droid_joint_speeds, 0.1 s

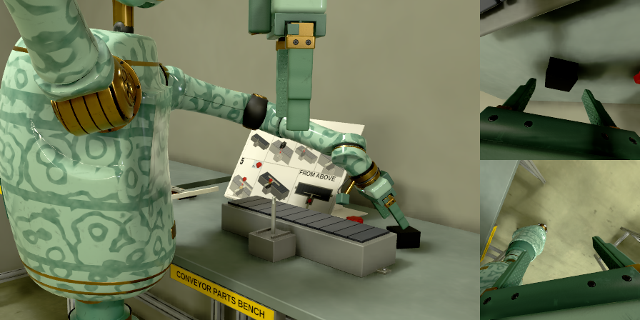R joints 22 130 -11 102 164 -109 37, 322 -497 390, 0 0 -100, 0 -100 0, 110. L joints 80 33 -92 78 -157 72 52, 658 231 69, 59 12 -80, -21 98 -1, 82. Torso joints 356. Base. Camera 260 -1065 442, 2 98 -18, 100 -2 2

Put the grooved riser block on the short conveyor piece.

[0.00, -0.01, 0.00, 0.02, -0.02, 0.02, 0.01, 0.00, -0.15, -0.22, -0.01, -0.53, 0.11, -0.31, 0.00, 0.26, 0.006, 0.000, 0.000, 0.00]
